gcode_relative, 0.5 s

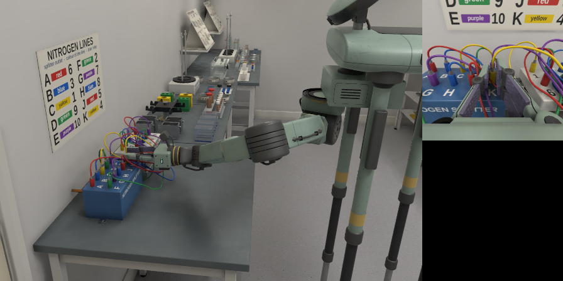R 844 64 896, 100 1 -5, 1 -100 0, 12. Base. Camera 417 1201 1443, 12 -92 -38, -99 -14 1

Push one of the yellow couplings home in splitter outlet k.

G91 G1 X0.0 Y0.5 Z-26.0 A0.0 B0.0 C0.0 S0.0
